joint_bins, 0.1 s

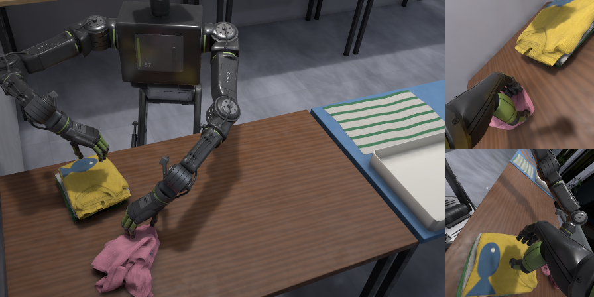R joints 80 52 -74 93 117 -79 -61, 455 -183 147, 0 2 -100, -17 99 2, 45, tips 15 17 125, 21 77 126, 4 77 125, -13 78 121, -27 79 109. L joints 72 4 -66 35 91 -63 -54, 627 -11 28, 0 -2 -100, -27 96 -2, 45, tips 15 -17 124, 21 -77 125, 4 -77 125, -12 -77 122, -28 -79 110. Torso joints 336. Base. Camera 1481 164 1138, -74 4 -68, 0 100 6

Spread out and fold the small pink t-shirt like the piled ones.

128 128 128 128 128 128 128 119 128 128 128 128 128 128 128 128 128 128 128 128 128 128 128 127 127 129 125 128 129 125 120 128 128 128 128 128 128 128 128 128 128 128 128 128 128 128 128 128 128 128
